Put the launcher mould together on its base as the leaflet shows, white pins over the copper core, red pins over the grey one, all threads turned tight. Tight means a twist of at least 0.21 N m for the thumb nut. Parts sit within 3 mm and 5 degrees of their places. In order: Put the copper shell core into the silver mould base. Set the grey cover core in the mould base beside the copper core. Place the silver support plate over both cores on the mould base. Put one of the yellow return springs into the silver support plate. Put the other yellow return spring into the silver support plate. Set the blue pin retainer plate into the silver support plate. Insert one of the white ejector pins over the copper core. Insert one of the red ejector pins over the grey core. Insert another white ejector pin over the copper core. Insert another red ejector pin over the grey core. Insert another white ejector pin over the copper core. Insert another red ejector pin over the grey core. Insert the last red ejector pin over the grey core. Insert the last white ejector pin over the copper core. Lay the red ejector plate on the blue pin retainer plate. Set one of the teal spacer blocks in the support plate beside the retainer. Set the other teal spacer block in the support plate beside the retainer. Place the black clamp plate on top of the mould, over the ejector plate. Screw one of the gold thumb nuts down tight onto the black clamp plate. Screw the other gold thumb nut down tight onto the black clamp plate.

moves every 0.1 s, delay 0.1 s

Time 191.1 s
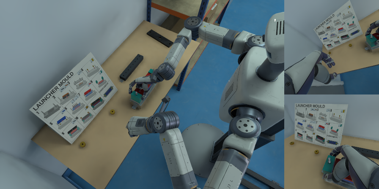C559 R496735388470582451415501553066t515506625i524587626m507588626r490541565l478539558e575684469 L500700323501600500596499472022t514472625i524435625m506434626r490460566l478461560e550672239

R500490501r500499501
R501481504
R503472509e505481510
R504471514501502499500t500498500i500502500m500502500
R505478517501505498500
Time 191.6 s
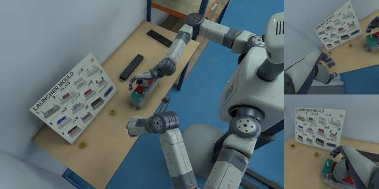C559 R496726391469582451416501554066t515506625i524587626m507588626r490540566l479540559e576680471 L500700322501600500596499472022t514472625i524435625m506434626r490460566l478461560e550672239

R507488524501510496500
R511494534501514494500e512491513
R514498545501517493500e517490517
R516502550501518492500e520492519
R516505552501519492500e519495516
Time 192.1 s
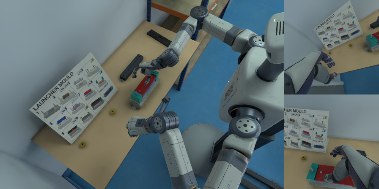C559 R501721407467585459429506571069t515505625i524589626m507589626r490540566l479540559e581674477 L500700322501600500596499472022t514472625i524435625m506434626r490460566l478461560e550672239

R516506552501519492500e520495516
R516505552501519492500
R516506552502518492500
R516506553502518492500
R515505552501518492500e518496511
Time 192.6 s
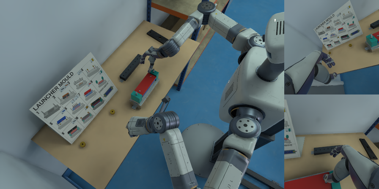C559 R509724434468590472457513589069t515504625i524589626m507589626r490540566l479540559e591672485 L500700322501600500596499472022t514472625i524435625m506434626r490460566l478461560e550672239

R515506552501518492500e517494510
R515505552501518492500
R516506553502519492500
R515505553502519492500
R515506552501518492500e513499506
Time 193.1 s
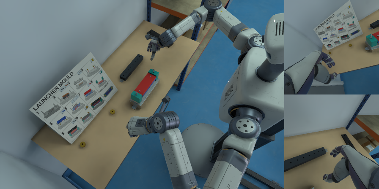C559 R518728464474595484493514599070t515504625i524589626m507589626r490540566l479540559e602671491 L500700323501600500596499472022t514472625i524435625m506434626r490460566l478461560e550672239

R515505552501518493500e511497505
R515505553502518493500e509497504
R515506553502519492500
R515506553501519492500
R515506553501518492500
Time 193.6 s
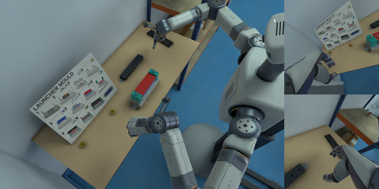C559 R525730489482598492524512596070t515504625i524589626m507589626r490540566l479540559e606671493 L500700322501600500596499472022t514472625i524435625m506434626r490460566l478461560e550672239

R515505553502518492500
R515506553502518492500e496499498
R514508550502518493500
R513510548502518493500
R510513538501516493500
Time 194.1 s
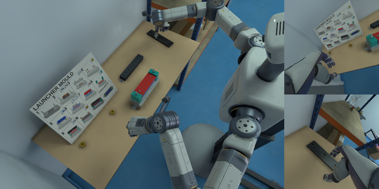C559 R533734518495600499556504582070t515504625i524589626m507589626r490540566l479540559e603672492 L500700323501600500596499472022t514472625i524435625m506434626r490460566l478461560e550672239

R507515527501512495500
R505520519501508497500
R504528515
R503530511
R501525505
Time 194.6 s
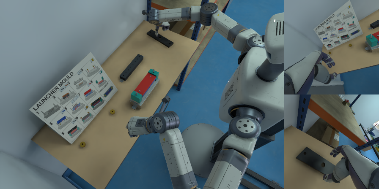C559 R536746528500600499566500575070t515504625i524589626m507589626r490540566l479540559e598679488 L500700322501600500596499472022t514472625i524435625m506434626r490460566l478461560e550672239

R501516502
hold
hold
R500500500
hold
hold
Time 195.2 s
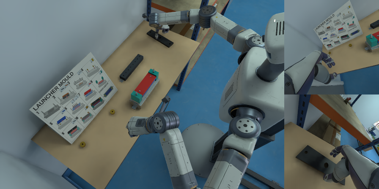C559 R536750529500600500566500575070t515504625i524589626m507589626r490540566l479540559e597681488 L500700323501600500596499472022t514472625i524435625m506434626r490460566l478461560e550672239

R500503500e499498499
R500507500e499500498
R500512500e497504498
R500516500500499500500e497507498
R499513500
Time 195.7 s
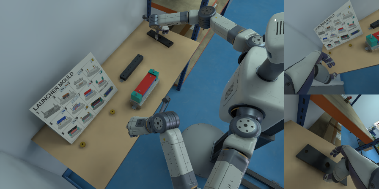C559 R537753529500600500566500575070t515504625i524589626m507589626r490540566l479540559e596681487 L500700322501600500596499472022t514472625i524435625m506434626r490460566l478461560e550672239

R499509500
hold
hold
hold
Rt500511500i500489500m500488500
hold
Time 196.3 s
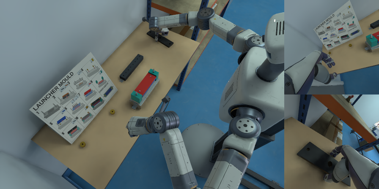C559 R536757529500600500566500575069t515505625i524589626m507589626r490540566l479540559e596683487 L500700323501600500596499472022t514472625i524435625m506434626r490460566l478461560e550672239

Rt500511500i500489500m500488500
Rt500499500i500500499m500499500
R500500500t501511499i499495499m499494498r500500499l500500499
Rt502524496i499489498m499489496r500500497l500500497
Rt502533493i498484498m499485495
Rr500500497
